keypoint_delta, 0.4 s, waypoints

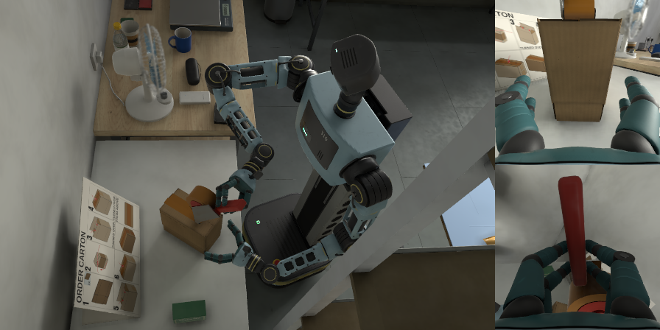R 51 1106 517, -51 0 -86, -75 -50 44, 15, tips 18 -16 131, 19 15 130, -19 18 130, -19 -13 130. L 41 1397 521, -85 -1 53, 53 1 85, 112, tips 19 73 127, 19 -73 127, -19 -74 127, -19 74 126. Base. Camera 1489, 9 85 51, 99 -10 0

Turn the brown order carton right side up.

R525505485489493507511507493t501532482i499457467m500454461r499541469 L468503522500502500500502500t500489504i500512504m500511505r500489505 B501500500
